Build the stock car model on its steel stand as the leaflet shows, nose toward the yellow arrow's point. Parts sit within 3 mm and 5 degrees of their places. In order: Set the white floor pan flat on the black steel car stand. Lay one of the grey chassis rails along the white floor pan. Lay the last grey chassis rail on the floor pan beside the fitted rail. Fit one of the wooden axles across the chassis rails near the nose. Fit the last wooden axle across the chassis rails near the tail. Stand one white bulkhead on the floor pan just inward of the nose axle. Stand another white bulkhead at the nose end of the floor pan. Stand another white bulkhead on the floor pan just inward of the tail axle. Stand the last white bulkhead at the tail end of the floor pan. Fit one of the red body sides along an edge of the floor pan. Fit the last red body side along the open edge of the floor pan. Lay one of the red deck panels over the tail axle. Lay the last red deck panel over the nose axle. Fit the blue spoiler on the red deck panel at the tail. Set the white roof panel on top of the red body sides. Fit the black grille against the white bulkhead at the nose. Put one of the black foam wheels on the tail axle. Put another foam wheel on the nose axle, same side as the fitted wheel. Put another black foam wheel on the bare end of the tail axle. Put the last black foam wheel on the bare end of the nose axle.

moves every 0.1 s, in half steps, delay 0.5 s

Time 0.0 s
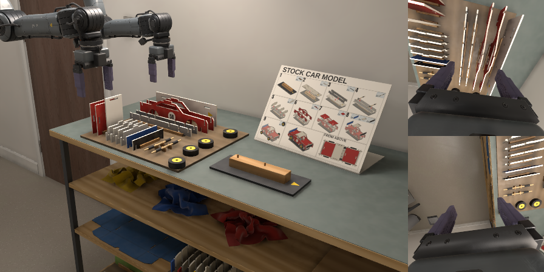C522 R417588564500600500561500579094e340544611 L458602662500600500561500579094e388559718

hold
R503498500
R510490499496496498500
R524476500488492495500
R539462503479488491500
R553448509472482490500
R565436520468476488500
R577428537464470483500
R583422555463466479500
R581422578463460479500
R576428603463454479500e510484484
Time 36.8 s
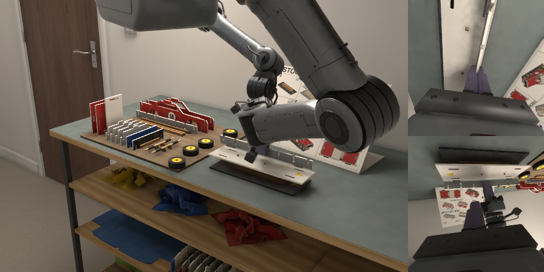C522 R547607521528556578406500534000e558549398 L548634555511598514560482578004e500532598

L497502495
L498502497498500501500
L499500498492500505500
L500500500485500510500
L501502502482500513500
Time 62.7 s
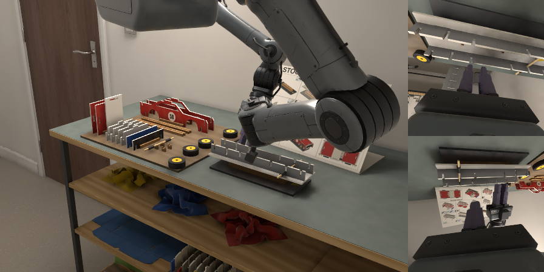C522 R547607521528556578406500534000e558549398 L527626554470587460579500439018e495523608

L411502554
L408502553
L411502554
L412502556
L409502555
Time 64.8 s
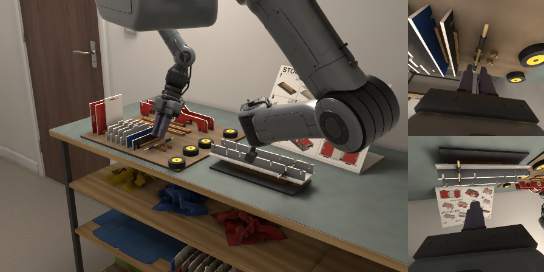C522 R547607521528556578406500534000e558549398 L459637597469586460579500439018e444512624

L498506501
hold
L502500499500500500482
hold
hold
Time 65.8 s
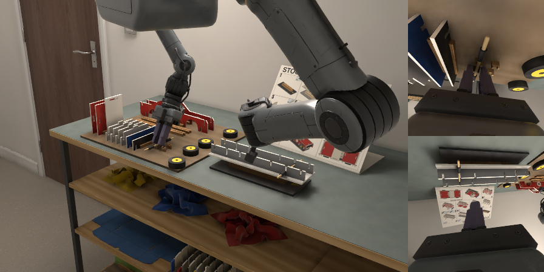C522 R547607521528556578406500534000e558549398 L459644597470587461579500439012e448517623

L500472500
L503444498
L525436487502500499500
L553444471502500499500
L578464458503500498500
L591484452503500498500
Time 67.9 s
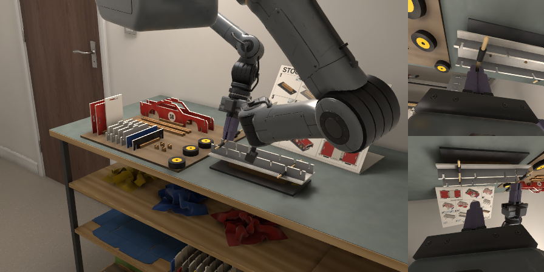C522 R547607521528556578406500534000e558549398 L521628563476593471579501439005e486521614

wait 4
L500508500
L497514499499500498500
L497514499
L501512502
L505506504
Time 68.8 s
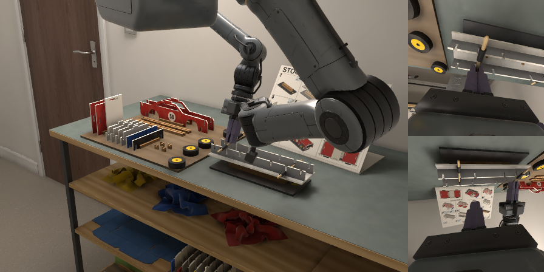C522 R547607521528556578406500534000e558549398 L521628563477593471579500439005e486521614

L505502504498500501500
L502504503491500508500
L501506502484500512500
L500510500486500511500
L499512498491500508500
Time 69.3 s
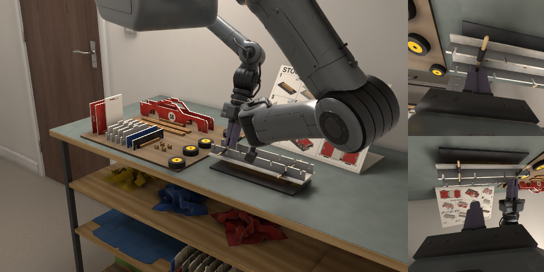C522 R547607521528556578406500534000e558549398 L521632563477593470579500439005e486523613

L498514497495500503500
L499516498
L500512500
L500508500
hold
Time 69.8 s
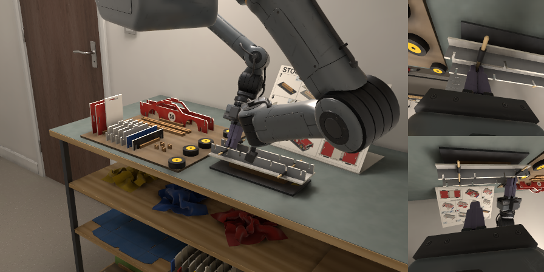C522 R547607521528556578406500534000e558549398 L522634563469587461579500439005e490525610

hold
L500500500
hold
hold
L500500500500500500513
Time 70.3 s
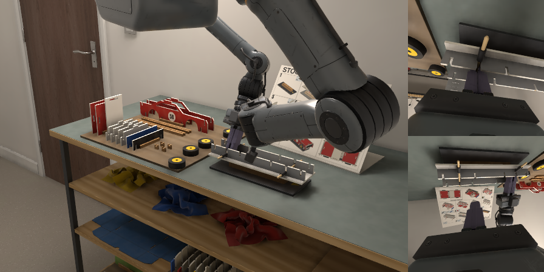C522 R547607521528556578406500534000e558549398 L521637563469587460579500439005e491527609

hold
hold
hold
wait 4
L493476504500500500497
L482456513e478468528
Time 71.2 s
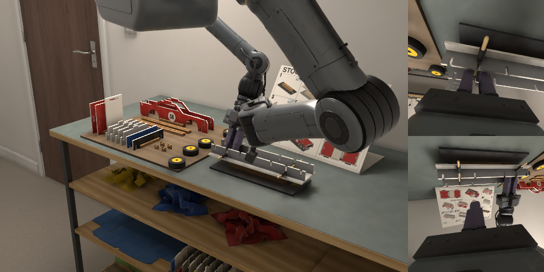C522 R547607521528556578406500534000e558549398 L521637563469587460579500439018e491527609

L454466536
L426486551
L411494558
L414496562498500501500
L415496561
L414496559
L415496561
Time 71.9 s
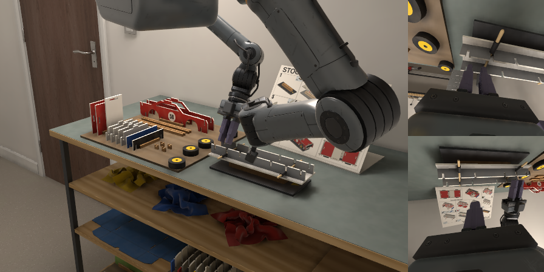C522 R547607521528556578406500534000e558549398 L512630570470587460579500439015e481520616

L415496561499500503500
L415496561
L415496561e443470507
L414496559
L417496560498500501500
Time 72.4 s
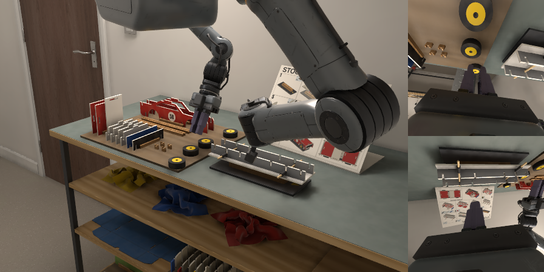C522 R547607521528556578406500534000e558549398 L488629588469586460579500439015e460514623

L414496562
L414496562
L415496561
L417496560
L415496561
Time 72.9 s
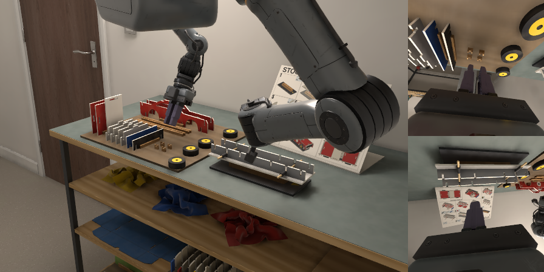C522 R547607521528556578406500534000e558549398 L465627605468586459579500439015e444507625

L415496561
L416496558498500501500
L423500554
L450516536
L477532517
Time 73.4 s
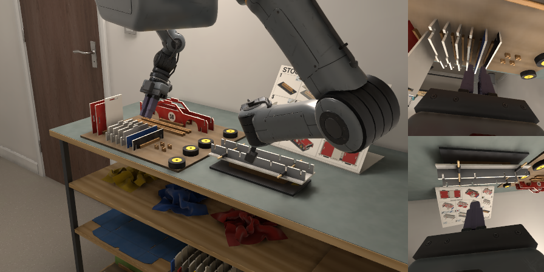C522 R547607521528556578406500534000e558549398 L441626623468585459579500439015e434504624

L496526505
hold
hold
hold
hold
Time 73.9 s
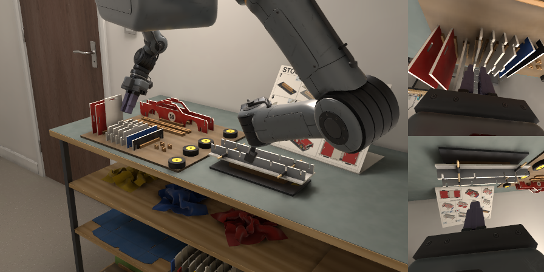C522 R547607521528556578406500534000e558549398 L425629634468585458579499439015e435508624

L500518500
L500534500
L501538497501502502500
L500534500e523524495
L501520502e518512498
L502506499
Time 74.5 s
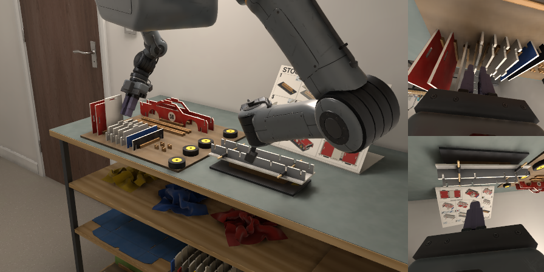C522 R547607521528556578406500534000e558549398 L425631635468585458579500439015e436510623

hold
L500500500500500500485
hold
hold
hold
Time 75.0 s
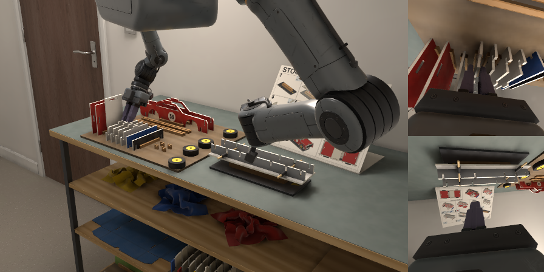C522 R547607521528556578406500534000e558549398 L425639634467585459579500438015e441515623

hold
hold
hold
hold
L498472501
L500442500
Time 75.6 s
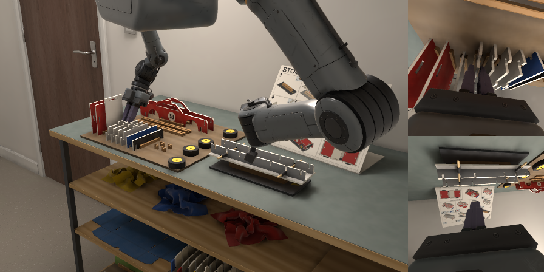C522 R547607521528556578406500534000e558549398 L425639634467585459579501438005e441515623

L508418497
L520412487
L546438468
L574470449
L590492441
L591498442
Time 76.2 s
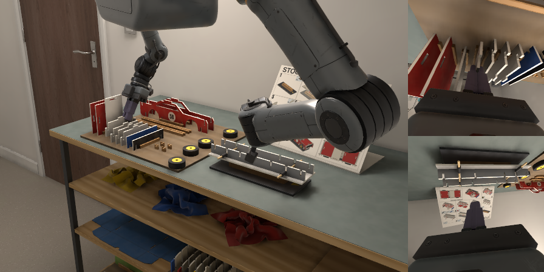C522 R547607521528556578406500534000e558549398 L425630634467585459579501438005e434505624

L590500441
L590500441
L590500441
L590500443e549510507
L589500442e559510508
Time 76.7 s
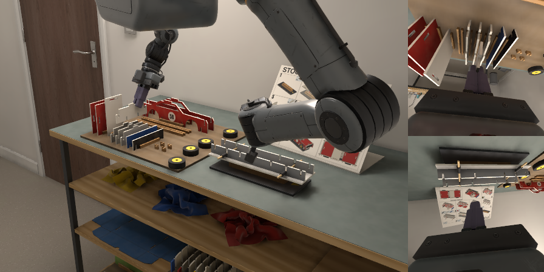C522 R547607521528556578406500534000e558549398 L442619623467585459578501438005e432500624

L591498442
L590498441
L590500441
L589500442
L590500443
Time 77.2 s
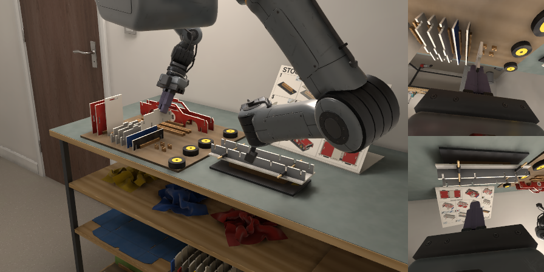C522 R547607521528556578406500534000e558549398 L467619606467585459579501438005e445504626

L590500443
L591498442
L589498442
L590500443e579514471
L591500442e585510465
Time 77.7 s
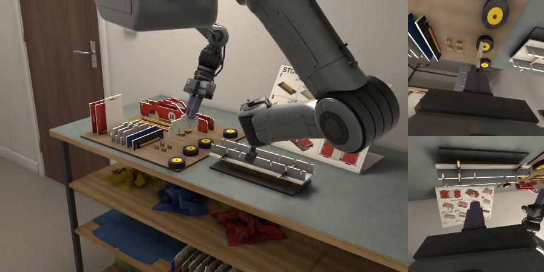C522 R547607521528556578406500534000e558549398 L492618589467585459579501438005e464510624

L591498442
L589500442
L589500442
L590500441
L590500443
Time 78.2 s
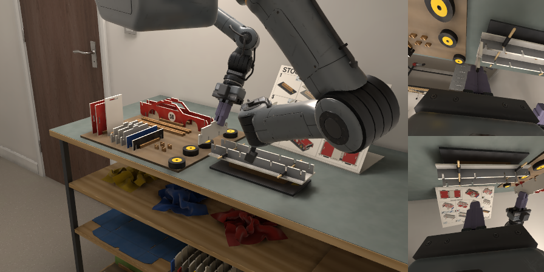C522 R547607521528556578406500534000e558549398 L517618572467585459579501438005e486515617

L588498444
L583500448
L561514462
L534524479
L512518493
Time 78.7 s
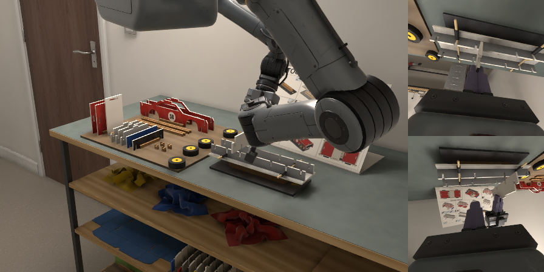C522 R547607521528556578406500534000e558549398 L542618555467585458579501438005e508518600

L503506498
hold
hold
hold
hold
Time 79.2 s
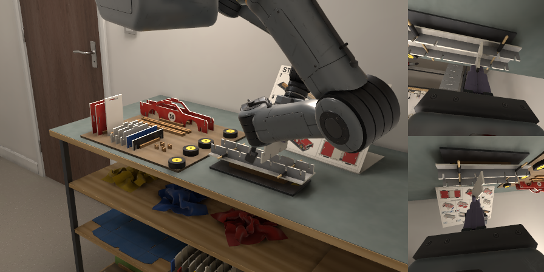C522 R547607521528556578406500534000e558549398 L558621545467585459579501438005e520521583

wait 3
L500502504499498498500
L502506506
L500512504
L500514500
L500516500
L500514500
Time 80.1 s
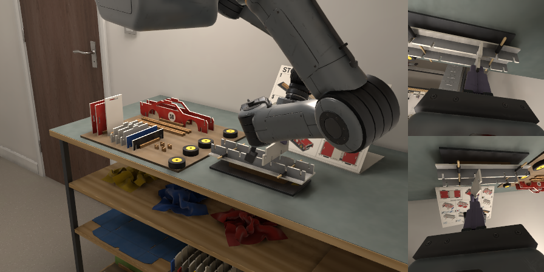C522 R547607521528556578406500534000e558549398 L558621545467585458579500438005e520521584

L500512500
L500510500
L500508500
L500506500
hold
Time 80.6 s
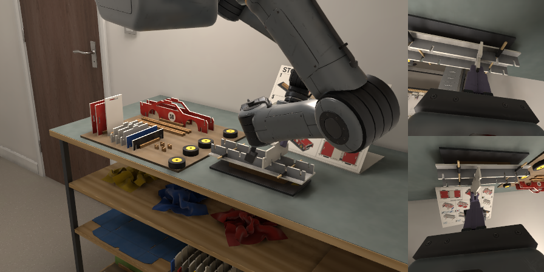C522 R547607521528556578406500534000e558549398 L558625545468585458579500439005e520523582

hold
hold
L500506500
L500512500
L500512500
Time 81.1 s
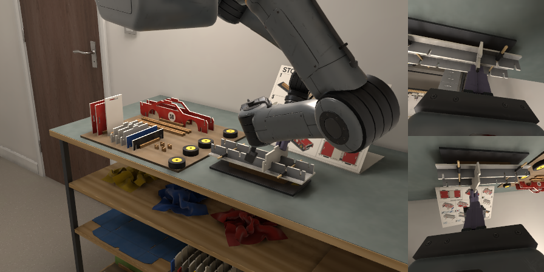C522 R547607521528556578406500534000e558549398 L558627545468585458579500439005e521524580

L502508499
L502506499
L500504500500500500514
hold
hold
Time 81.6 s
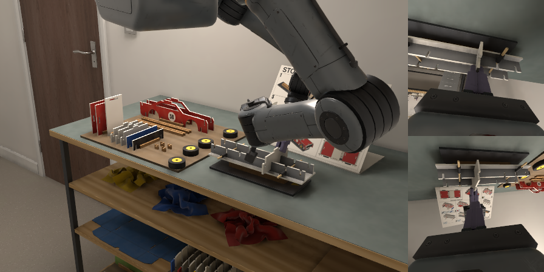C522 R547607521528556578406500534000e558549398 L558629545468585458579500439005e521525578

hold
hold
hold
hold
L495474503
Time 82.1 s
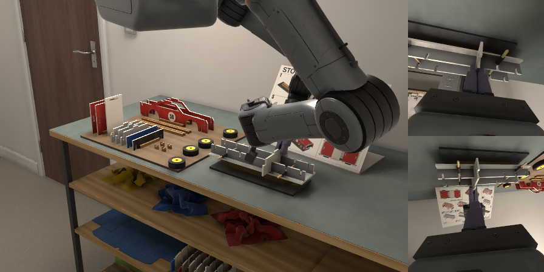C522 R547607521528556578406500534000e558549398 L558630545468585458579500439019e521525577

L485454510502500499497
L455464531505500497500
L422488542507500496500
L408500549506500494500e413490595
L409502550507500493500e416486581
L409502550508500495500
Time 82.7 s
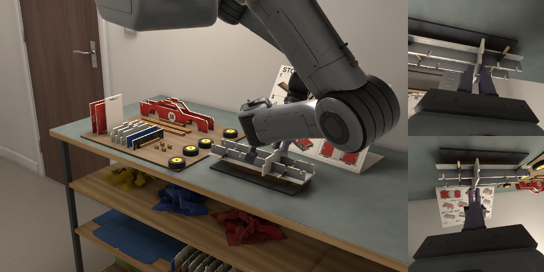C522 R547607521528556578406500534000e558549398 L557625546468585459579500439019e519522584

L409502550508500495500
L409504550508500495500
L409504550508500495500
L409504550507500493500
L410502552507500493500
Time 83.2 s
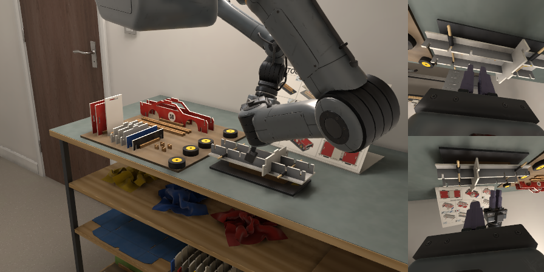C522 R547607521528556578406500534000e558549398 L534623560474590465579500439016e496519609

L410502552508500495500
L410502552508500495500
L410502552508500495500e408468515
L408502553508500495500e411466509
L410502552510500494500
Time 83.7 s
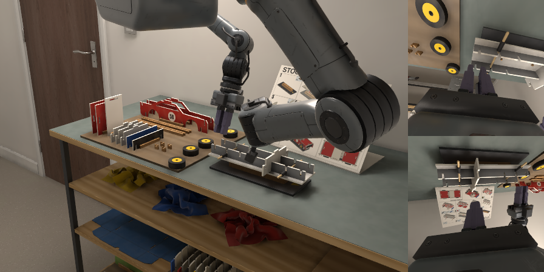C522 R547607521528556578406500534000e558549398 L508624575480594473579499439016e470514622

L409504550510500494500
L409504550507500493500
L410502552507500493500
L410502552508500495500
L410502552508500495500
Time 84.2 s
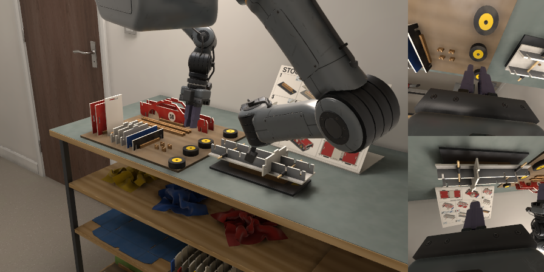C522 R547607521528556578406500534000e558549398 L483625591486597481579500439016e444506626

L410502552510500494500
L410500552509500492500
L410500552507500493500
L408502553508500495500
L413502550510500494500e461474475
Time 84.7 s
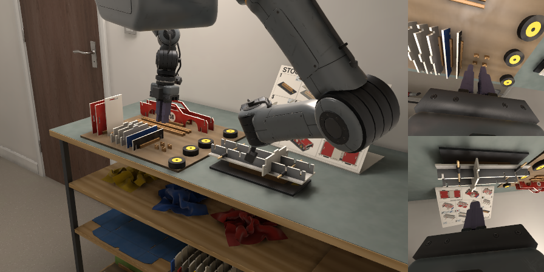C522 R547607521528556578406500534000e558549398 L458626605491599489579500439016e420496621

L420506546510500494500e468480480
L444520531e496500498
L476532515503500498500e520516516
L496524505e519514514
L497508499500500500500
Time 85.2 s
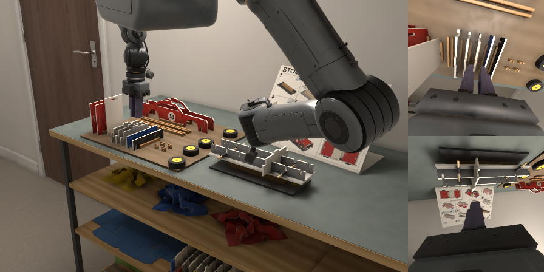C522 R547607521528556578406500534000e558549398 L433626620498600497579500439016e406487614

hold
hold
hold
L501518502
L503534501
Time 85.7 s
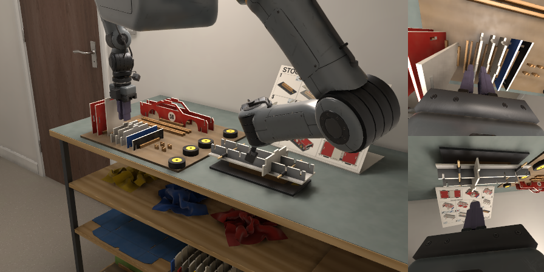C522 R547607521528556578406500534000e558549398 L426631625500600500579500439016e407488615

L503538498
L500534500
L500520500
hold
hold
L501500502499500498485
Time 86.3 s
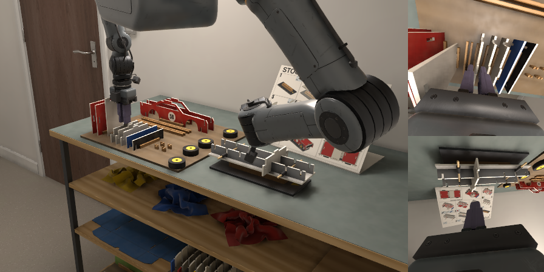C522 R547607521528556578406500534000e558549398 L426636625500600500579500439016e412493617

L501500502
hold
hold
hold
hold
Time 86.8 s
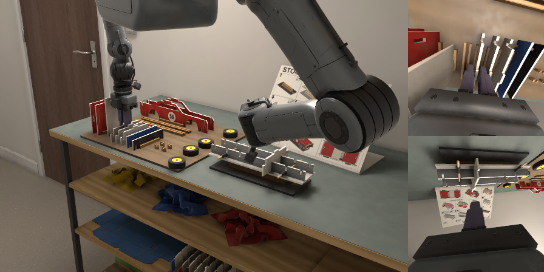C522 R547607521528556578406500534000e558549398 L426639625501600500579499439016e414495618

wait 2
R507512519502506499500 L500472500
R514524541504512500500 L502440499
R519534559506518498500 L506416498500500500500
R524540565505522497500 L515410490
R526540567505520497500 L543426471
R523536559503518498500e472534572 L570448453
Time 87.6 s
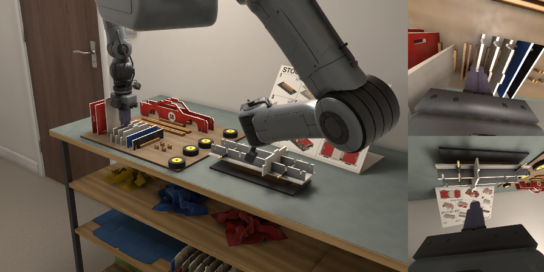C522 R547607521529556578406500534000e557550400 L426639625501600499579499439005e412493617

R517530539503514498500 L585466444
R509524522502508499500 L588472444
R503520508 L589474442
R501514502 L589474442
R501510497 L587474443
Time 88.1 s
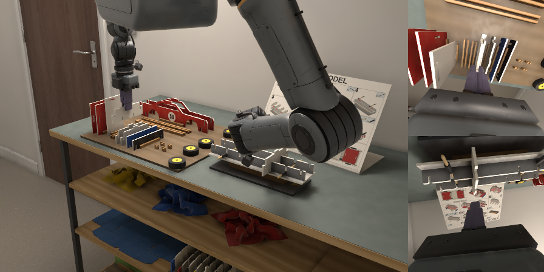C522 R553618538543551574413500550000e549562419 L433618621500600500579500439005e401480610

L587474443
L587474443
L587474443
L587474443
L587472443
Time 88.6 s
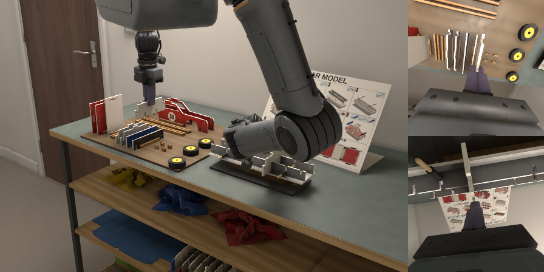C522 R556622543547549573416500555000e546564423 L457609604501600500579500439005e407486615

L587472443
L587474443e626542520
L589474442e637526515
L587472443e645502505
L586472441e649482496
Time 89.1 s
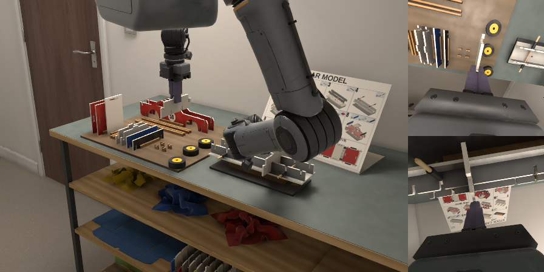C522 R556622543548549573416500555000e546565423 L481602588501600500579499439005e428499624

L587474443e649462484
L587474443498500501500e641446472
L586472441e633436459
L587472443e617442450
L587472443500500500500e603452447
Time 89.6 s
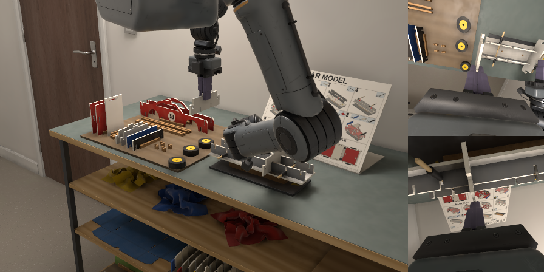C522 R556622543548549573416500555000e546564423 L506594571501600500579499439005e466503626

L584474442e590456441
L586472441e579466438
L587472443
L587474443
L587474443e560464427
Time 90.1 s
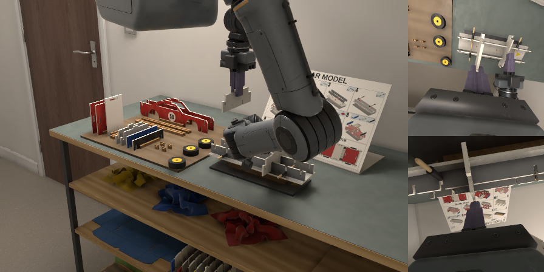C522 R556622543548549573416500555000e546565423 L530587555500600500579500439005e501488613

L587478443e557462422
L583500445
L576528447
L553564464
L527592483
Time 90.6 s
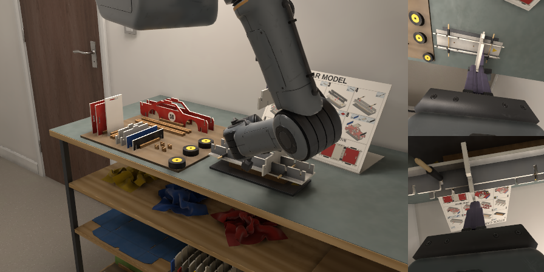C522 R556622543548549573416500555000e546564423 L554579539500600500579500439005e521480594

L508608495
L500610500
L496608500
L496602500
L497582499
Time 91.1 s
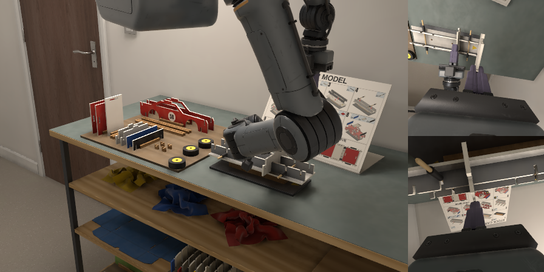C522 R556622542548549573416500555000e546564423 L573587525499600500579500439005e532487576

L498558501
L500530500
hold
L500500500
L498500501
